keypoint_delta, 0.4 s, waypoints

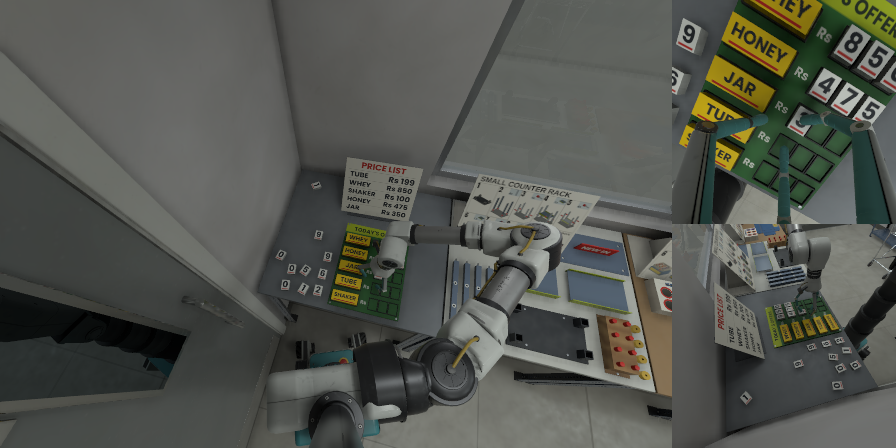R 143 1119 341, -8 100 5, 97 9 -23, 55, tips 0 -35 200, 29 17 195, -29 17 199. Base. Camera 1155, 0 89 46, 100 0 0

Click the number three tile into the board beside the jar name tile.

R501520498493499496502501494i502501507m500500500 B500500500
